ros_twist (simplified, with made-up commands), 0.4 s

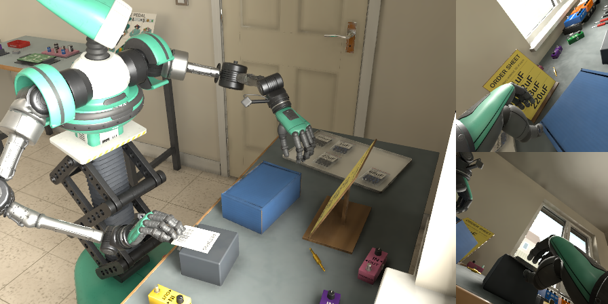R 569 -201 874, 95 27 -17, 16 4 99, 21, tips 15 29 124, 21 64 126, 4 65 125, -13 64 122, -27 66 109. L 665 186 952, 14 -5 -99, -94 32 -15, 46, tips 15 -16 124, 21 -77 125, 4 -77 125, -12 -78 121, -27 -80 109. Base. Camera 1228 -772 1598, -56 66 -49, 78 63 -4

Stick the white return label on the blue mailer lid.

right_twist: {linear: {x: 0.002, y: 0.003, z: 0.001}, angular: {x: 0.00, y: 0.00, z: 0.00}}
right_gripper: {position: 0.007}
right_thumb: {thumb_x: 0.000, thumb_y: 0.007, thumb_z: 0.000}
right_index: {index_x: 0.000, index_y: -0.018, index_z: 0.000}
right_middle: {middle_x: 0.000, middle_y: -0.013, middle_z: 0.000}
right_ring: {ring_x: 0.000, ring_y: -0.014, ring_z: 0.000}
right_little: {little_x: 0.000, little_y: -0.014, little_z: 0.000}
left_twist: {linear: {x: 0.000, y: 0.000, z: 0.000}, angular: {x: 0.00, y: 0.00, z: 0.00}}
left_gripper: {position: 0.046}
left_thumb: {thumb_x: 0.000, thumb_y: 0.000, thumb_z: 0.000}
left_index: {index_x: 0.000, index_y: 0.000, index_z: 0.000}
left_middle: {middle_x: 0.000, middle_y: 0.000, middle_z: 0.000}
left_ring: {ring_x: 0.000, ring_y: 0.000, ring_z: 0.000}
left_little: {little_x: 0.000, little_y: 0.000, little_z: 0.000}
cmd_vel: {linear: {x: 0.000, y: 0.000}, angular: {z: 0.000}}
